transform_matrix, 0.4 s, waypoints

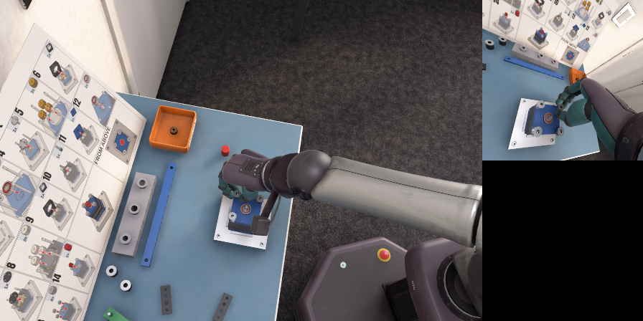R 471 -275 105, 0 2 -100, 69 -72 -1, 7, tips 15 36 124, 24 58 125, 7 58 125, -10 42 57, -22 41 52. Base. Camera 584 14 925, -15 -40 -91, -97 24 6
matrix: 0.723 0.691 -0.001 0.471 0.691 -0.723 0.015 -0.275 0.009 -0.012 -1.000 0.105; gripper: 0.007; thumb: 0.015 0.036 0.124; index: 0.024 0.058 0.125; middle: 0.007 0.058 0.125; ring: -0.010 0.042 0.057; little: -0.022 0.041 0.052
base: 0.000 0.000 0.000

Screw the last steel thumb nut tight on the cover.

matrix: 0.999 -0.047 -0.004 0.472 -0.047 -0.999 0.002 -0.275 -0.004 -0.002 -1.000 0.107; gripper: 0.000; thumb: 0.016 0.043 0.122; index: 0.023 0.054 0.124; middle: 0.006 0.053 0.123; ring: -0.010 0.043 0.056; little: -0.021 0.042 0.051
